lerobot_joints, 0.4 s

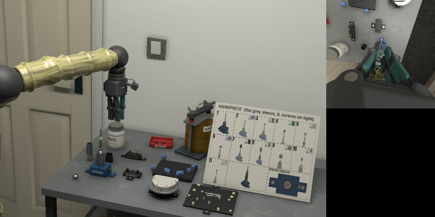R joints 144 43 53 102 -54 -88 80, 683 -235 263, 1 0 -100, -57 -82 0, 14. Torso joints 510. Base. Camera 562 -1902 896, 17 93 -34, 99 -16 5
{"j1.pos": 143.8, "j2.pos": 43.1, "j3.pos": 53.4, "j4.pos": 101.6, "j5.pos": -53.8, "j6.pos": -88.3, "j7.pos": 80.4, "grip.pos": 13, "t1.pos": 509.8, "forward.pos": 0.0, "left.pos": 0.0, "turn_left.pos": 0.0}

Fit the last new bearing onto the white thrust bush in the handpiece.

{"j1.pos": 146.5, "j2.pos": 45.2, "j3.pos": 53.3, "j4.pos": 107.1, "j5.pos": -52.8, "j6.pos": -88.3, "j7.pos": 83.6, "grip.pos": 0, "t1.pos": 509.7, "forward.pos": 0.0, "left.pos": 0.0, "turn_left.pos": 0.0}
